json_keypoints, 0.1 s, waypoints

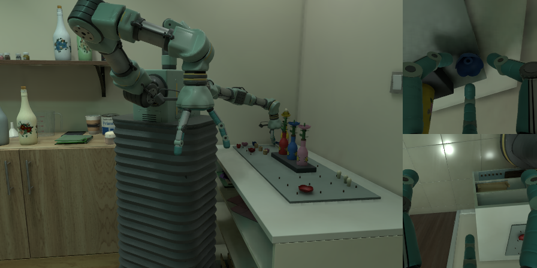R 388 -426 280, 0 0 -100, 0 100 0, 142, tips 0 -82 147, 71 41 147, -71 41 147. L 287 847 43, 12 19 -97, -74 67 4, 55, tips 0 35 147, 31 -18 147, -31 -18 147. Base. Camera 766 -1101 451, -46 87 -19, 88 47 1
{"right": {"points": [388.6, -426.0, 400.2, 388.4, -507.0, 280.1, 388.4, -344.9, 280.2], "thumb": [0.0, -81.8, 146.7], "index": [70.7, 40.8, 146.7], "middle": [-70.7, 40.8, 146.7]}, "left": {"points": [272.5, 824.1, 160.3, 259.0, 872.7, 45.1, 314.5, 822.2, 41.8], "thumb": [0.0, 35.4, 146.6], "index": [30.8, -17.6, 146.6], "middle": [-31.1, -17.8, 146.6]}, "base": [0.0, 0.0, 0.000]}

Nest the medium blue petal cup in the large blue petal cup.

{"right": {"points": [387.8, -426.6, 400.2, 387.7, -507.5, 280.1, 387.7, -345.4, 280.3]}, "left": {"points": [273.2, 824.5, 153.6, 259.2, 872.9, 38.6, 313.5, 822.4, 34.7], "thumb": [0.0, 34.9, 146.5], "index": [30.2, -17.1, 146.4], "middle": [-30.5, -17.5, 146.4]}}
